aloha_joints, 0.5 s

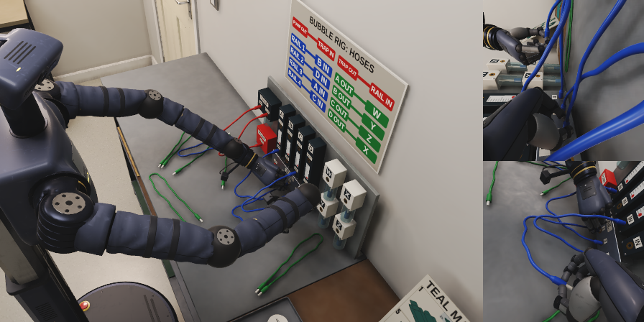R joints 69 26 -78 46 97 -71 -52, 624 -202 67, -23 -19 -95, 33 91 -26, 0, tips 19 36 106, 19 55 108, 6 45 63, -10 43 56, -22 41 51. L joints 67 9 -106 44 17 10 13, 725 -24 41, 73 -12 -67, 0 98 -18, 0, tips 17 -37 123, 17 -57 125, 7 -44 64, -10 -42 57, -22 -41 52. Torso joints 790. Base. Camera 170 -858 1157, 30 64 -71, 90 -43 0
[1.174, 0.158, -1.852, 0.767, 0.292, 0.183, 0.225, 0.00, 0.017, -0.037, 0.123, 0.017, -0.057, 0.125, 0.007, -0.044, 0.064, -0.010, -0.042, 0.057, -0.022, -0.041, 0.052, 1.202, 0.448, -1.360, 0.805, 1.693, -1.241, -0.908, 0.00, 0.019, 0.036, 0.106, 0.019, 0.055, 0.108, 0.006, 0.045, 0.063, -0.010, 0.043, 0.056, -0.022, 0.041, 0.051, 0.790, 0.000, 0.000, 0.000]

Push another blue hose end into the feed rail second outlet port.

[1.177, 0.183, -1.836, 0.821, 0.288, 0.148, 0.214, 0.12, 0.014, -0.028, 0.124, 0.014, -0.066, 0.125, 0.006, -0.043, 0.074, -0.010, -0.040, 0.065, -0.021, -0.039, 0.060, 1.202, 0.447, -1.360, 0.805, 1.693, -1.242, -0.909, 0.00, 0.020, 0.050, 0.099, 0.022, 0.041, 0.099, 0.006, 0.045, 0.063, -0.011, 0.043, 0.056, -0.021, 0.041, 0.051, 0.790, 0.000, 0.000, 0.000]
